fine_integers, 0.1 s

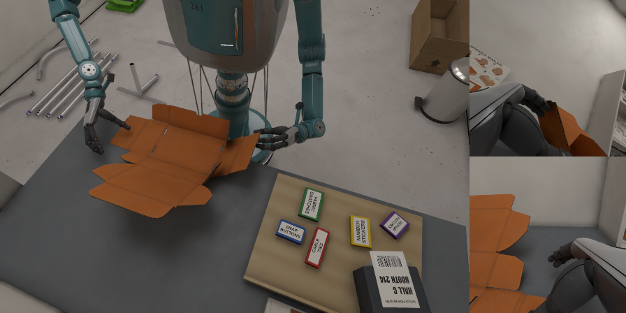R 516 -213 800, 20 68 -71, 98 -17 11, 96, tips 15 -12 123, 21 106 124, 4 106 125. L 374 236 824, 36 -93 2, -78 -31 -54, 70, tips 15 -4 125, 21 -89 125, 4 -89 125. Base. Camera 855 351 1499, -49 -20 -85, -34 94 -3
51614,-21266,80010,-19311,-17065,-9040,9600,1542,-1227,12299,2106,10565,12386,406,10617,12511,37427,23595,82367,12228,-14933,18732,6997,1533,-406,12478,2084,-8896,12492,379,-8911,12518,0,0,0

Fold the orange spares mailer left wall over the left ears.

51910,-18487,79128,-19290,-17074,-9038,9600,1548,-1234,12324,2117,10578,12456,401,10620,12506,37432,23600,82357,12230,-14934,18729,7010,1539,-413,12480,2083,-8900,12489,393,-8917,12521,0,-3,1
